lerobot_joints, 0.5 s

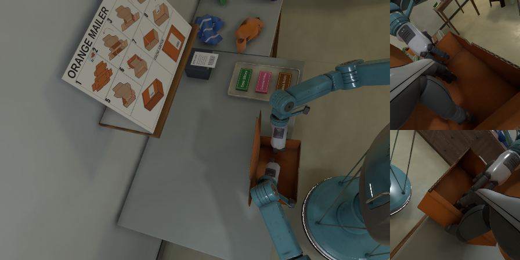R joints 39 25 -43 98 59 -85 -46, 429 -106 809, 0 -17 -98, -1 98 -17, 3, tips 18 37 123, 28 55 123, 5 57 123. L joints 52 28 -65 94 73 -60 -39, 431 37 804, 0 -1 -100, -2 100 -1, 82, tips 16 0 125, 21 -94 126, 3 -100 126. Torso joints 303. Base. Camera 437 335 1906, 28 -35 -89, -94 -28 -18
{"right_j1.pos": 39.2, "right_j2.pos": 25.3, "right_j3.pos": -43.0, "right_j4.pos": 97.8, "right_j5.pos": 59.4, "right_j6.pos": -85.0, "right_j7.pos": -45.6, "right_grip.pos": 4, "right_thumb_x.pos": 17.6, "right_thumb_y.pos": 37.2, "right_thumb_z.pos": 122.6, "right_index_x.pos": 28.1, "right_index_y.pos": 54.6, "right_index_z.pos": 123.0, "right_middle_x.pos": 5.2, "right_middle_y.pos": 56.7, "right_middle_z.pos": 122.8, "left_j1.pos": 51.6, "left_j2.pos": 28.4, "left_j3.pos": -65.3, "left_j4.pos": 93.5, "left_j5.pos": 73.0, "left_j6.pos": -60.4, "left_j7.pos": -38.5, "left_grip.pos": 85, "left_thumb_x.pos": 15.9, "left_thumb_y.pos": -0.5, "left_thumb_z.pos": 125.3, "left_index_x.pos": 21.3, "left_index_y.pos": -94.5, "left_index_z.pos": 125.7, "left_middle_x.pos": 3.4, "left_middle_y.pos": -99.9, "left_middle_z.pos": 126.3, "t1.pos": 303.3, "forward.pos": 0.0, "left.pos": 0.0, "turn_left.pos": 0.0}

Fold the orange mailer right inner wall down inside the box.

{"right_j1.pos": 39.3, "right_j2.pos": 25.0, "right_j3.pos": -38.8, "right_j4.pos": 90.1, "right_j5.pos": 66.9, "right_j6.pos": -80.4, "right_j7.pos": -54.2, "right_grip.pos": 0, "right_thumb_x.pos": 20.0, "right_thumb_y.pos": 69.2, "right_thumb_z.pos": 105.7, "right_index_x.pos": 19.4, "right_index_y.pos": 35.8, "right_index_z.pos": 113.2, "right_middle_x.pos": 5.2, "right_middle_y.pos": 47.2, "right_middle_z.pos": 117.6, "left_j1.pos": 59.6, "left_j2.pos": 30.2, "left_j3.pos": -60.9, "left_j4.pos": 98.4, "left_j5.pos": 79.2, "left_j6.pos": -70.0, "left_j7.pos": -34.2, "left_grip.pos": 100, "left_thumb_x.pos": 15.9, "left_thumb_y.pos": 12.5, "left_thumb_z.pos": 123.3, "left_index_x.pos": 21.3, "left_index_y.pos": -105.5, "left_index_z.pos": 124.7, "left_middle_x.pos": 3.8, "left_middle_y.pos": -106.3, "left_middle_z.pos": 124.7, "t1.pos": 303.4, "forward.pos": -0.1, "left.pos": 0.1, "turn_left.pos": 0.0}
